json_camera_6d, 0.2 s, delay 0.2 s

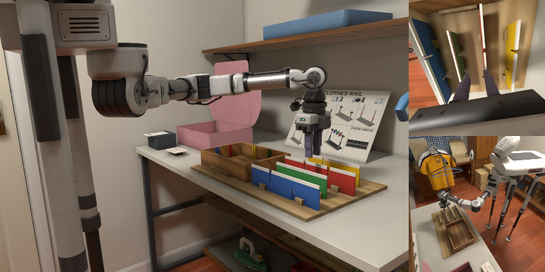R 328 49 958, 4 98 19, 79 -15 60, 30. Base. Camera 374, -5 -98 -20
{"arm": {"position": [0.328, 0.049, 0.958], "rotation": [-0.614, -0.132, 0.778, 0.789, -0.148, 0.597], "gripper": 0.030}, "base": [0.000, 0.000, 0.000]}

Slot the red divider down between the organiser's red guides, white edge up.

{"arm": {"position": [0.343, 0.064, 0.978], "rotation": [-0.524, -0.145, 0.839, 0.851, -0.137, 0.508], "gripper": 0.030}, "base": [0.000, 0.000, 0.000]}
